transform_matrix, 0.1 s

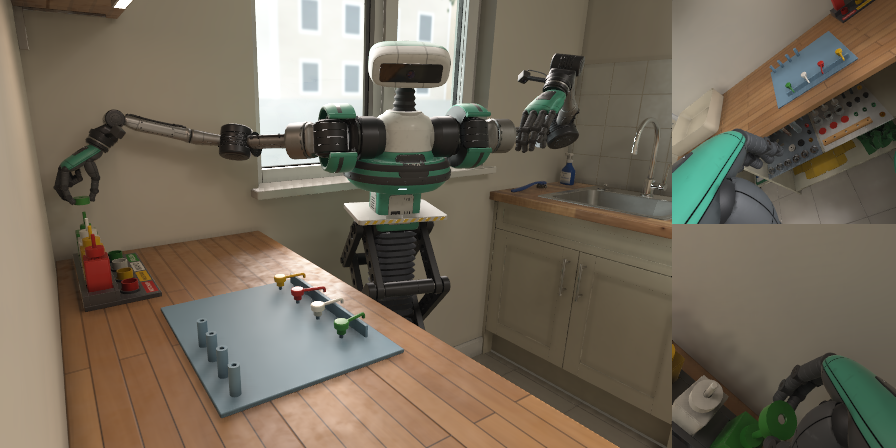R 18 -881 198, 0 0 -100, 44 -90 0, 31, tips 15 24 124, 23 70 126, 6 70 125, -10 43 56, -22 42 51. L 298 236 337, 0 0 -100, -46 89 0, 96, tips 15 12 123, 21 -106 124, 4 -106 125, -13 -107 122, -28 -104 102. Base. Camera 1295 -510 438, -94 23 -26, 24 97 0
right matrix: 0.897 0.442 0.004 0.018 0.442 -0.897 0.001 -0.881 0.004 0.001 -1.000 0.198; gripper: 0.031; thumb: 0.015 0.024 0.124; index: 0.023 0.070 0.126; middle: 0.006 0.070 0.125; ring: -0.010 0.043 0.056; little: -0.022 0.042 0.051
left matrix: -0.887 -0.463 -0.001 0.298 -0.463 0.887 -0.003 0.236 0.002 -0.002 -1.000 0.337; gripper: 0.096; thumb: 0.015 0.012 0.123; index: 0.021 -0.106 0.124; middle: 0.004 -0.106 0.125; ring: -0.013 -0.107 0.122; little: -0.028 -0.104 0.102
base: 0.000 0.000 0.000

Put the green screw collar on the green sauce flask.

right matrix: 0.899 0.439 -0.002 0.007 0.439 -0.899 -0.008 -0.891 -0.006 0.006 -1.000 0.189; gripper: 0.016; thumb: 0.015 0.036 0.121; index: 0.023 0.063 0.124; middle: 0.006 0.064 0.124; little: -0.021 0.041 0.052
left matrix: -0.887 -0.463 -0.002 0.298 -0.463 0.887 -0.002 0.236 0.003 -0.001 -1.000 0.337
